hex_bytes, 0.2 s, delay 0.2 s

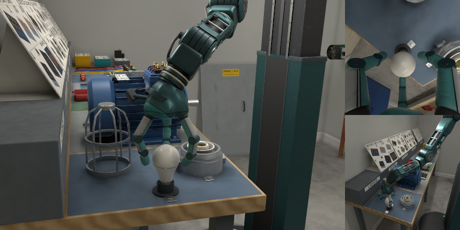R -10 299 747, 0 100 0, 87 0 49, 79, tips 0 -48 152, 41 24 152, -41 24 152. Base. Camera 387, 0 27 96, 100 -2 0

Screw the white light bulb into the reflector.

8008008008008017E47CA8008228007E37ED80181E7F3800800800800
